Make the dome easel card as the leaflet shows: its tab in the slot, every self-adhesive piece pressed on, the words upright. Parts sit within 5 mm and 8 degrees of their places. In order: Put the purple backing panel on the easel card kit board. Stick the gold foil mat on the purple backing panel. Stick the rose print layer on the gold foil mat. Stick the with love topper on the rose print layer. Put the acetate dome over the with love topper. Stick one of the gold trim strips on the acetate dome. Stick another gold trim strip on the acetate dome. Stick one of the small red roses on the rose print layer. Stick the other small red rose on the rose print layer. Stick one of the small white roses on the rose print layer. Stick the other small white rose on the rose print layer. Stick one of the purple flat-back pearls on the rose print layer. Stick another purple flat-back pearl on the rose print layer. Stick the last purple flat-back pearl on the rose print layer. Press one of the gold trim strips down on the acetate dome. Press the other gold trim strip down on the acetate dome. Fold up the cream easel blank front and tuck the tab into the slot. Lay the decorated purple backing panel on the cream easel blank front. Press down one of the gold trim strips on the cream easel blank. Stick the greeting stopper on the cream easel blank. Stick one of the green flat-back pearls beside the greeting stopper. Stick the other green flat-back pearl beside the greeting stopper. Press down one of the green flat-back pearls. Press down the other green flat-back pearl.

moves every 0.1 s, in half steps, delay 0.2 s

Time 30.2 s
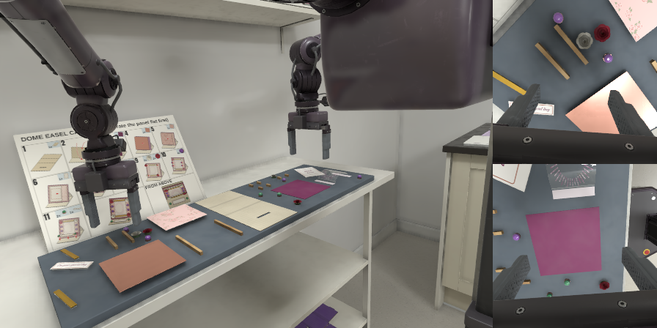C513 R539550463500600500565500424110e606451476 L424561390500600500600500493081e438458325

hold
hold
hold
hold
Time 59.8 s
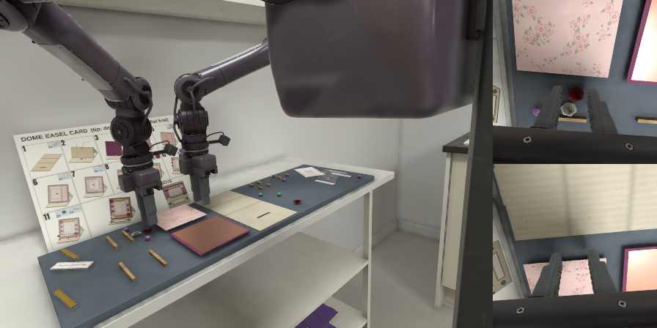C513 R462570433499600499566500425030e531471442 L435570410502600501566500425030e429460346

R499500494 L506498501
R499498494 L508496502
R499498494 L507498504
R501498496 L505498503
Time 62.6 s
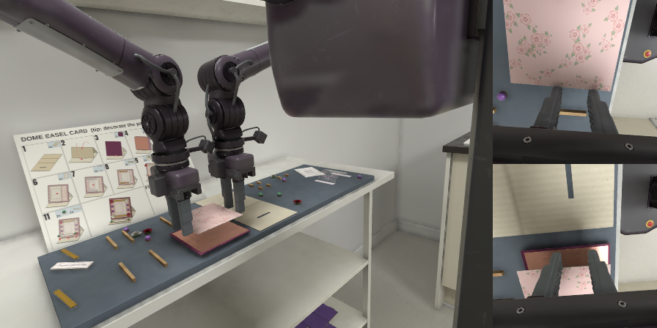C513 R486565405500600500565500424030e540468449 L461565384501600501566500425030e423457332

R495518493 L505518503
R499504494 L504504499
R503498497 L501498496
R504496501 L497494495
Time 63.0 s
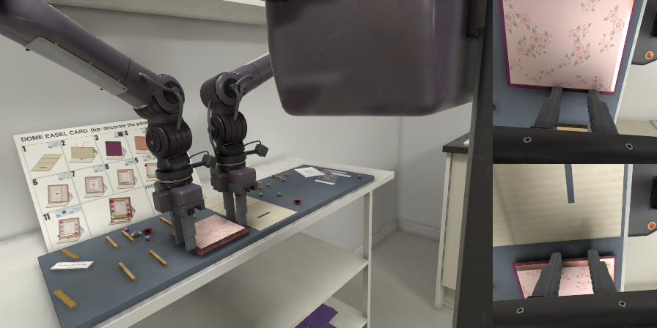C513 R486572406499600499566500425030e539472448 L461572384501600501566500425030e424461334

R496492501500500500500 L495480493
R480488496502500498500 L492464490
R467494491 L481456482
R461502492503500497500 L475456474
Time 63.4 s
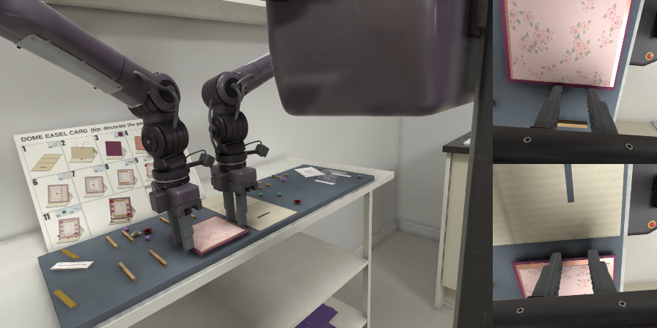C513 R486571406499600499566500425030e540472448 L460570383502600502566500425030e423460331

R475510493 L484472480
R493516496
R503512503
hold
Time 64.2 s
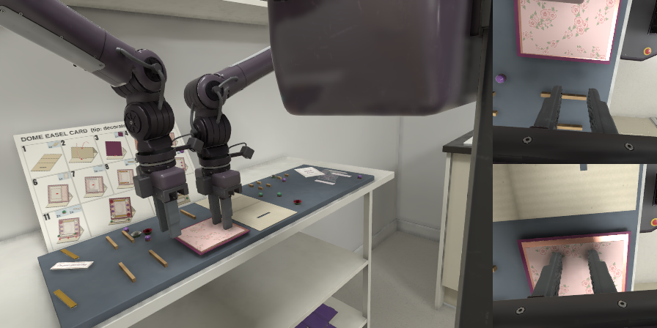C513 R478572404500600500566500425030e533473443 L456562379502600502566500425030e422456323

L503498503
hold
hold
hold
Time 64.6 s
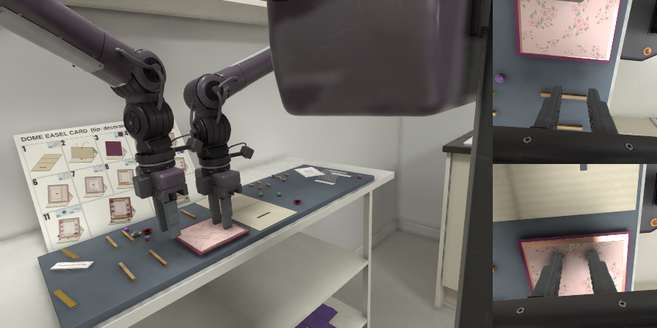C513 R478572404500600500566500425030e533473443 L456562379502600502566500425030e422456323

R505482503e501482504
R512454511502500500540 Le501492504
R538448533500500500540
R570460558500500500540
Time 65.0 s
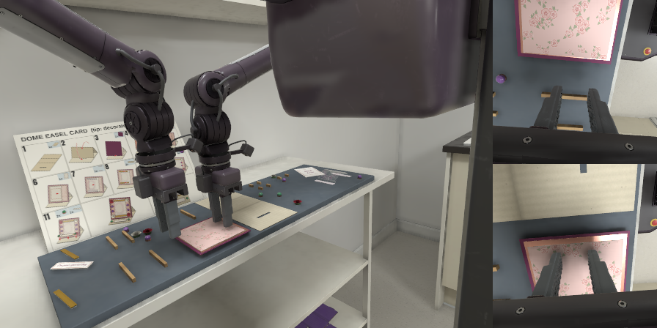C513 R478569404500600500566500425030e533472443 L456562379502600502566500425030e422456323

R588480576500500500540 L506498501
R593492583500500500540
R595498583500500500530e605484543
R591500583e607482533
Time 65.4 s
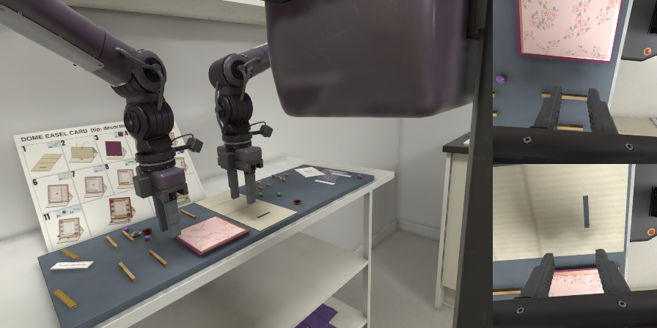C513 R493562418500600500566500425056e547465453 L456562380502600502566500425030e422455324

R591500581e612490524
R593498583e616490512
R595498583500502500500e614492502
R593498583e604494493
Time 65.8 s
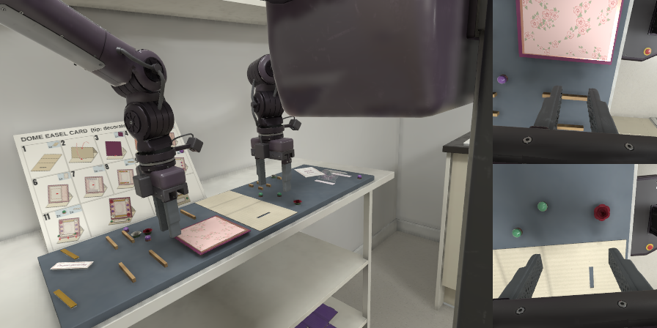C513 R514562437500600500566500425078e573462461 L456562380502600502566500425030e422455323

R593500583e599494484
R593500583e592496479
R593498583e585500473
R591496583
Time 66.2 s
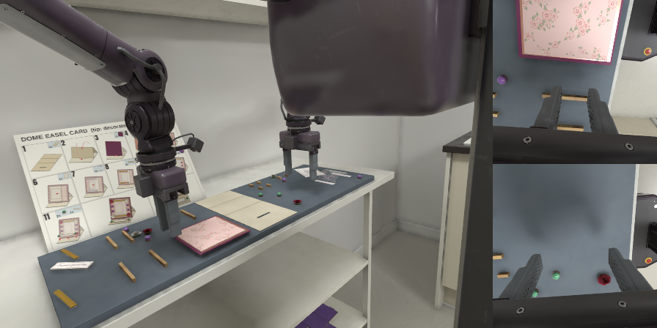C513 R534562456500600500565500424078e598460459 L456562380502600502566500425030e422455323

R591500581
R589498580
R579498570
R562498554
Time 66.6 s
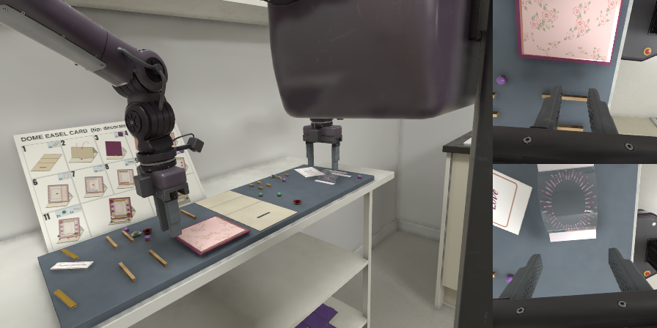C513 R555562475500600500565500424078e617461452 L456562380502600502566500425030e422455323

R535498530
hold
hold
hold
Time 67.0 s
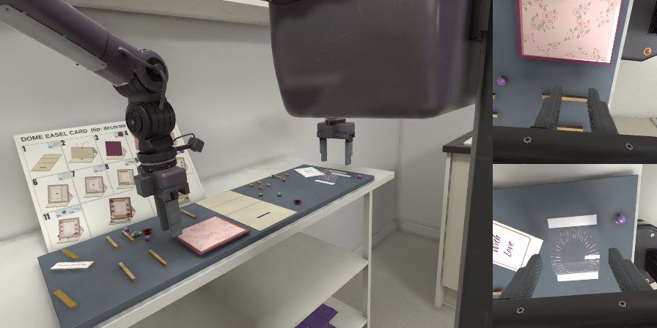C513 R566562485500600500565500424078e623462448 L456562380502600502566500425030e422455323

hold
hold
R490522488
R481544482e472500517
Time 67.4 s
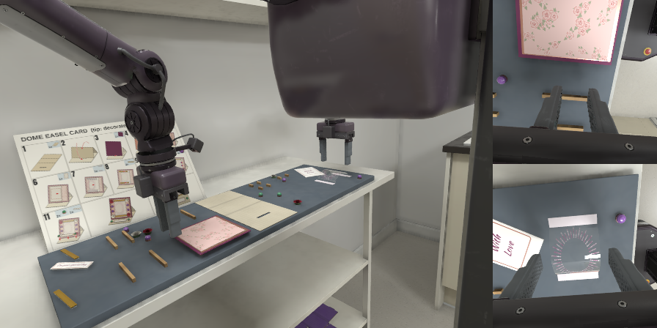C513 R566562485500600500565500424078e623462448 L456562380502600502566500425030e422455323

R487548485
R493542492
R498528498
R500510498e491510504
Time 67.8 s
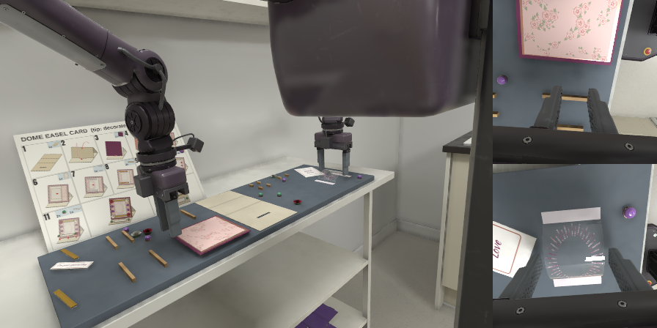C513 R563571483500600500565500424078e619463451 L456562380502600502566500425030e422455323

Re495508503
R503498497
hold
R498498498500500500497
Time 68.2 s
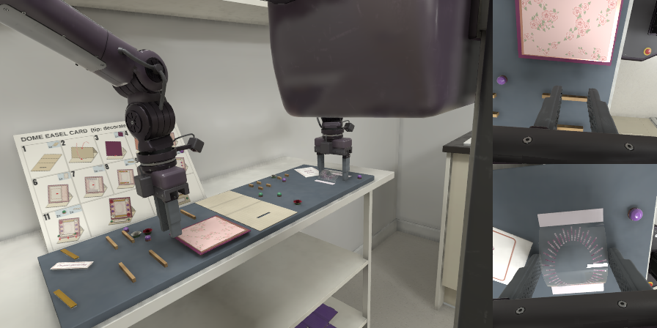C513 R563574483500600500565500424078e618464452 L456562380502600502566500425030e422455323

R498498498500500500496
hold
hold
R501498496500500500497
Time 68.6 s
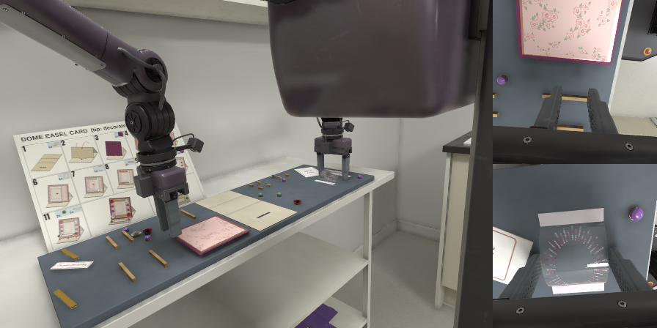C513 R563574483500600500565500424078e618464452 L456562380502600502566500425030e422455323

hold
R500498498500500500497
hold
R500498498
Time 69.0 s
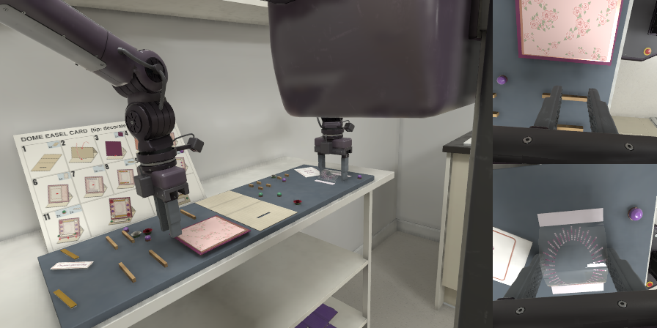C513 R563574483500600500565500424070e618464451 L456562380502600502566500425030e422455323

R500498498500500500497
hold
hold
R500470498
R497446493500506500497
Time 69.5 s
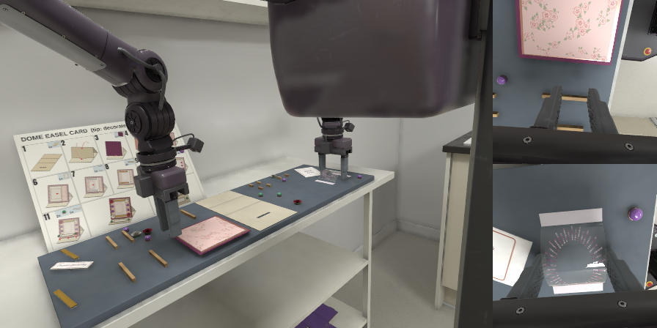C513 R563574483500600500565500424067e618464451 L456562380502600502566500425030e422455323

R481440475502526500500
R467454452500548500500
R452474437500568500500
R445492431500578500500
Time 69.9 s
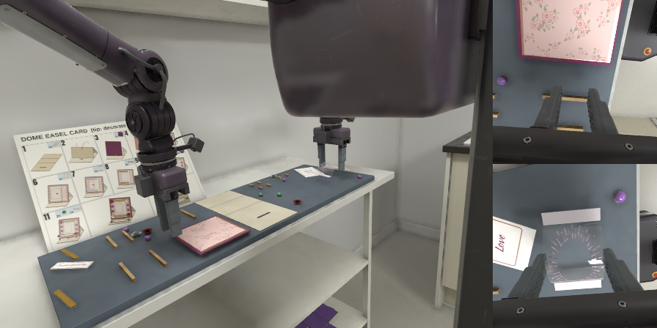C513 R560564479500600500554501416066e621463450 L456562380502600502566500425030e422455323

R450500436498572500500
R460500449498560500500
R476500468500536500500
hold
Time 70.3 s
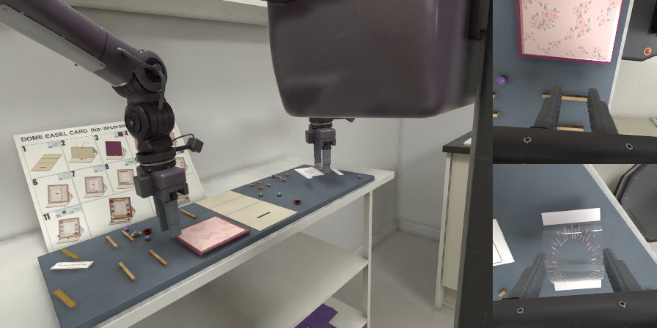C513 R549562466500600500503500400065e617463452 L456562380502600502566500425030e422455323

hold
R502498498
hold
hold
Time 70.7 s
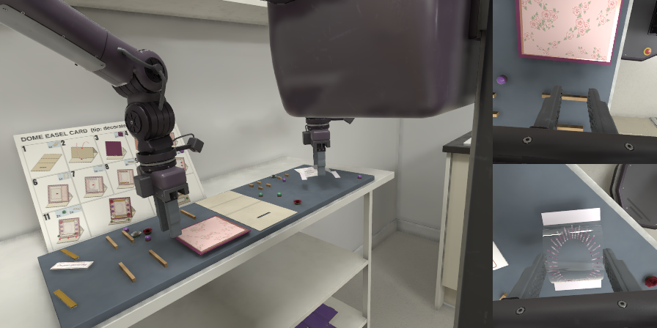C513 R548562463500600500493500400065e615464453 L456562380502600502566500425030e422455323

R484518499
R471538500e453506521
R473548500e451506520
R479544502e460512514
